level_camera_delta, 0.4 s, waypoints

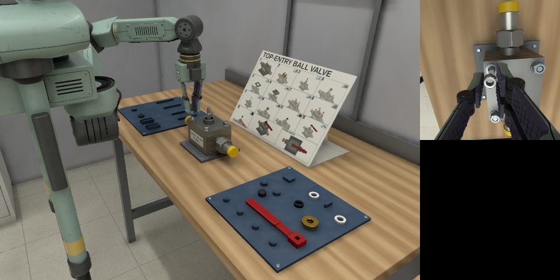R -61 397 1012, 0 100 0, 89 0 46, 16. Base. Camera 534, 0 46 89, 100 0 0

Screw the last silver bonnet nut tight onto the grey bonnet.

R501511504500493500497 B500500500
